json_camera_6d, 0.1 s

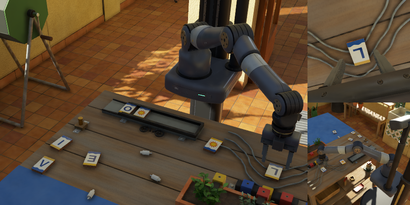R 396 190 1356, 0 84 55, 89 25 -38, 65. Base. Camera 962, 0 -83 -56
{"arm": {"position": [0.396, 0.190, 1.356], "rotation": [0.452, -0.489, 0.746, 0.892, 0.245, -0.379], "gripper": 0.065}, "base": [0.000, 0.000, 0.000]}

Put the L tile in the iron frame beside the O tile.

{"arm": {"position": [0.395, 0.200, 1.363], "rotation": [0.452, -0.490, 0.746, 0.892, 0.245, -0.379], "gripper": 0.065}, "base": [0.000, 0.000, 0.000]}
